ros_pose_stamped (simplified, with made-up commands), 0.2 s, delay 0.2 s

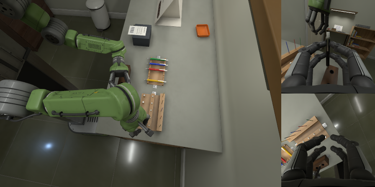R 520 -218 162, 11 -8 -99, -62 -79 0, 12, tips 18 -15 146, 18 14 147, -18 14 147, -18 -14 147. L 426 -66 148, 17 -99 -1, -97 -17 15, 5, tips 18 9 146, 18 -11 146, -18 -11 146, -18 10 146. Base. Camera 561 -295 716, -7 37 -93, 100 6 -5
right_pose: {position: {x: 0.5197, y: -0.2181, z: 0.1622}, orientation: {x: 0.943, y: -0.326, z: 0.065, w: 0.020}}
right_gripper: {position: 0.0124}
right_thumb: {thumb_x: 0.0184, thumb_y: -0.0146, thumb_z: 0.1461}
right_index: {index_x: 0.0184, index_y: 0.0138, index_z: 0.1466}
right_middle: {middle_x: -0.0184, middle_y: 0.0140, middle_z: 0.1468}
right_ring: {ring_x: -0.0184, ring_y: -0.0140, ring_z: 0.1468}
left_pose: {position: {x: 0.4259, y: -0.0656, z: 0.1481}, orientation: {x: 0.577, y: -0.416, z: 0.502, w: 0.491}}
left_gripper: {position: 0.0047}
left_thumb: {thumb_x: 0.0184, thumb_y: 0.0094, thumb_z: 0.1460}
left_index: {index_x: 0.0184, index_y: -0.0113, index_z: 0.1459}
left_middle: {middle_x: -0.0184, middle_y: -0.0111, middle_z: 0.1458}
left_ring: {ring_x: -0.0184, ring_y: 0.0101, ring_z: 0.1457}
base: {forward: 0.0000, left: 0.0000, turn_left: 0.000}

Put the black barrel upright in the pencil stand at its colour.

right_pose: {position: {x: 0.5192, y: -0.2180, z: 0.1626}, orientation: {x: 0.943, y: -0.326, z: 0.066, w: 0.020}}
right_gripper: {position: 0.0126}
right_thumb: {thumb_x: 0.0184, thumb_y: -0.0145, thumb_z: 0.1461}
right_index: {index_x: 0.0184, index_y: 0.0142, index_z: 0.1469}
right_middle: {middle_x: -0.0184, middle_y: 0.0137, middle_z: 0.1469}
right_ring: {ring_x: -0.0184, ring_y: -0.0137, ring_z: 0.1469}
left_pose: {position: {x: 0.4100, y: -0.0657, z: 0.1478}, orientation: {x: 0.575, y: -0.414, z: 0.501, w: 0.496}}
left_gripper: {position: 0.0000}
left_thumb: {thumb_x: 0.0184, thumb_y: -0.0022, thumb_z: 0.1403}
left_index: {index_x: 0.0184, index_y: 0.0047, index_z: 0.1391}
left_middle: {middle_x: -0.0184, middle_y: 0.0031, middle_z: 0.1395}
left_ring: {ring_x: -0.0184, ring_y: -0.0039, ring_z: 0.1397}
base: {forward: 0.0001, left: 0.0001, turn_left: 0.000}
